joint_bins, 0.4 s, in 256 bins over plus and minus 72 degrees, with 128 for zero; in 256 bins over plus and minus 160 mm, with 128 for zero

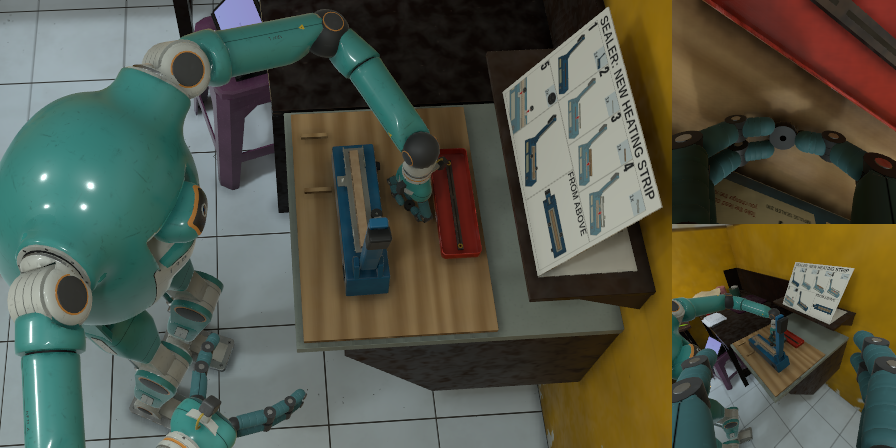R joints 51 72 20 97 131 -87 66, 412 -277 547, 24 93 -30, 97 -26 -4, 126, tips 0 -75 146, 12 74 147, -12 74 147. L joints 62 64 -60 87 -103 76 -2, 496 334 21, -1 0 -100, 80 -60 0, 16, tips 0 18 128, 12 -16 131, -12 -16 131. Torso joints 463. Base. Camera 634 -633 1816, -14 43 -89, 94 34 2

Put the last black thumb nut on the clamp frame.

128 128 128 128 128 128 128 255 128 128 128 128 128 128 128 128 128 130 136 135 140 132 137 182 3 128 128 128 128 129 128 128 129 128 128 128 128 128
